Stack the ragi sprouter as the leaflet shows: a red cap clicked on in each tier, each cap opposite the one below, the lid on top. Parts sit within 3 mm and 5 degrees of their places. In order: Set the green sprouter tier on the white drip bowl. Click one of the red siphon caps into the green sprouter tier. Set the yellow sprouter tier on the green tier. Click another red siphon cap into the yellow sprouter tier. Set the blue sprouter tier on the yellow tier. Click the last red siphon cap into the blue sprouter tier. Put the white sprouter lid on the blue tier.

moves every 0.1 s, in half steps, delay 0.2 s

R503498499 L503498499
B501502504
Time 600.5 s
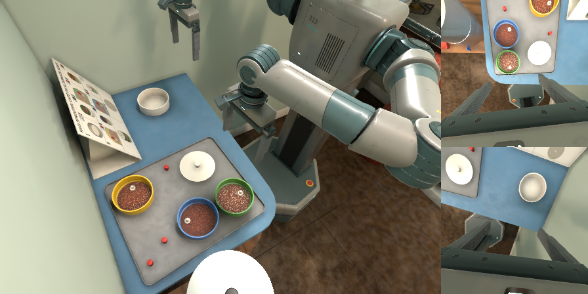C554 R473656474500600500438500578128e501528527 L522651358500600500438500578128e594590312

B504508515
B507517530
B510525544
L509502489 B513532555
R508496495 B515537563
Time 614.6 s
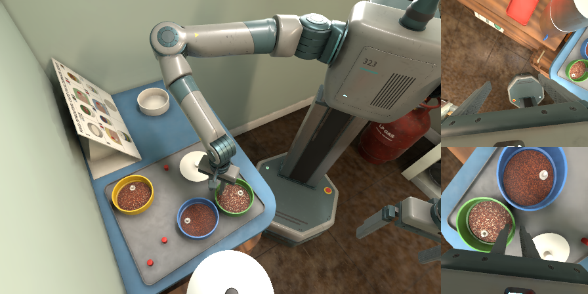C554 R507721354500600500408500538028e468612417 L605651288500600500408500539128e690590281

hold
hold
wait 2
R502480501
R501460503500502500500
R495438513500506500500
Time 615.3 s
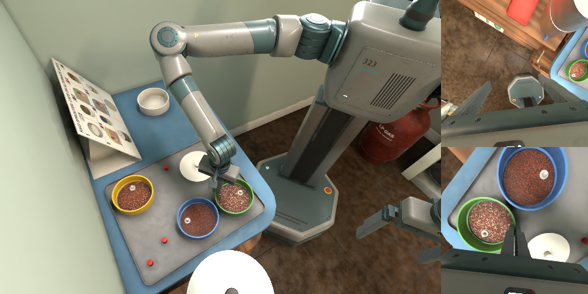C554 R508721354500600500408500538004e468612417 L605651288500600500408500539128e690590281

R486426531500512500500
R469434561500524500500
R456450588500534500500
R443470608500544500500
R438482621502548501500
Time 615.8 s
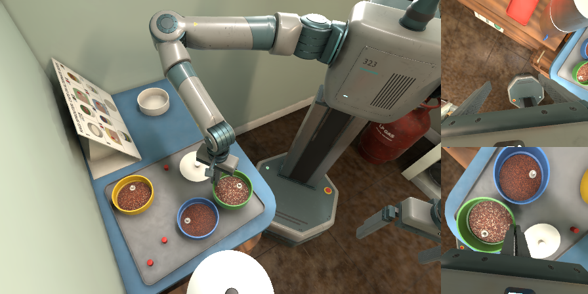C554 R505709359500600500411500545004e467608428 L605651288500600500408500539128e690590281

R435486626502550501500
R435488626502550501500
R433488625500550500500
R432488627500550500500e563530649
R432488627502552501500e570534638
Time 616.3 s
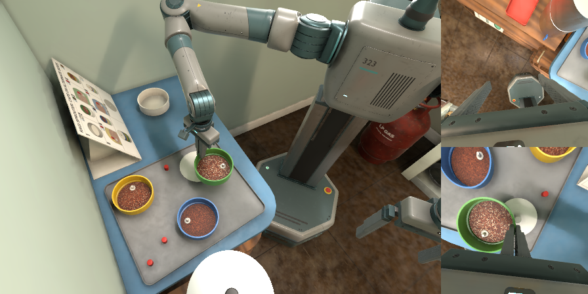C554 R490705385500600500433500574004e472612464 L605651288500600500408500539128e690590281

R435488626502552501500e575538625
R435488626502552501500e577534610
R434488628500550500500
R432488627500550500500
R432488627502550501500e569512573
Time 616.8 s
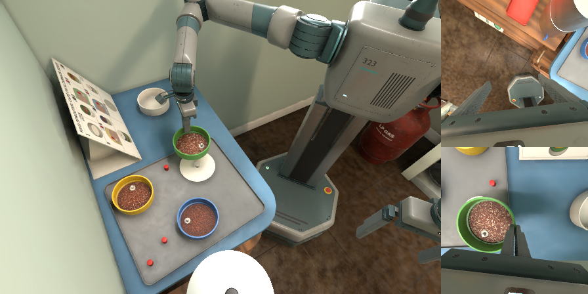C554 R475703413500600500467500594004e488620496 L605651288500600500408500539128e690590281

R432488627502550501500e562512560
R432488627502552501500e557516550
R432488627502552501500e548510540
R432488627501552503500e544506535
R433488625501550503500e537500528
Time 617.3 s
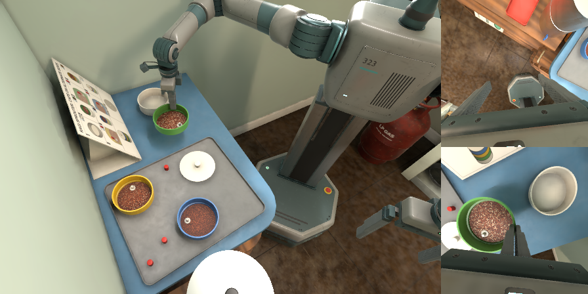C554 R459701442501600500506500600004e504623513 L605651288500600500408500539128e690590281

R435492626501550503500e527500521
R437500619502546501500e516502512
R442508607502542501500e505504503
R454514582502532501500e499510497
R469516556501522503500e499510497
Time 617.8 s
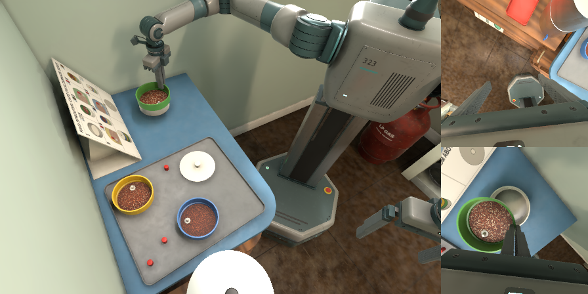C554 R444699470501600499544500590004e513625520 L605651288500600500408500539128e690591281

R484512530501512503500
hold
hold
hold
hold
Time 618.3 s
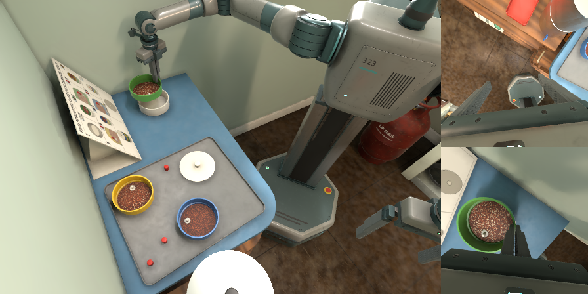C554 R437703482500600500559500581004e513626520 L605651288500600500408500539128e690591281

hold
hold
R501496498
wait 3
R518502497
R532508493
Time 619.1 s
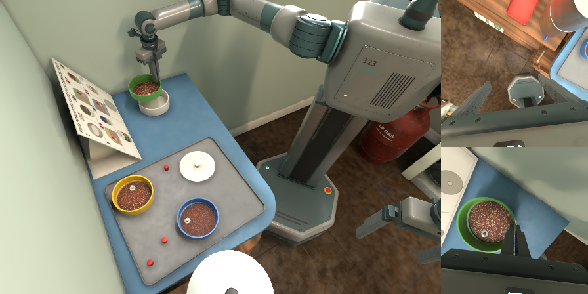C554 R436703482500600500559500581004e513626519 L605651288500600500408500539128e690590281

R540516491
R537520489
R525522494
R512522495
R503520499
